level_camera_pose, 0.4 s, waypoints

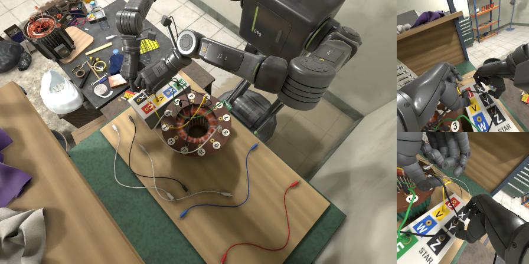R -229 667 460, 26 95 -15, -47 -1 -88, 13, tips 17 27 107, 17 67 108, 6 43 74, -10 40 66, -21 40 58. L -183 580 415, -35 91 20, 78 17 60, 14, tips 18 -26 106, 17 -68 108, 6 -43 74, -10 -40 66, -22 -39 60. Base. Camera 832, -2 93 37, 100 2 0
R443667365526595485453499412013t500500500i500500500m500500500r500500500l500500500 L454645354465591520578517560014t500500500i500500500m500500500r500500500l500500500 B500500500

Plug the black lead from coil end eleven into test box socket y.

R443639372526595485453499412015t500499500i500500499l500499501 L460633346468591526587517546015t500501500
